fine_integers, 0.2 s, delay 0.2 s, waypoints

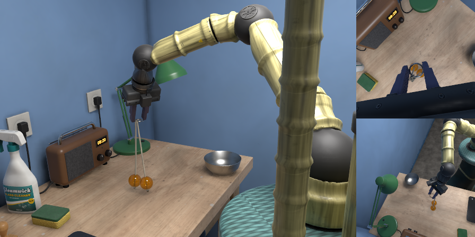R 650 252 1146, 43 9 -90, 21 -98 0, 30. Camera -432 412 1481, 92 -25 -30, -27 -96 -4
64964,25237,114565,-30016,-3279,-6903,2960

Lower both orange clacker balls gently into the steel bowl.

65379,23041,119565,-30146,-2756,-6999,27
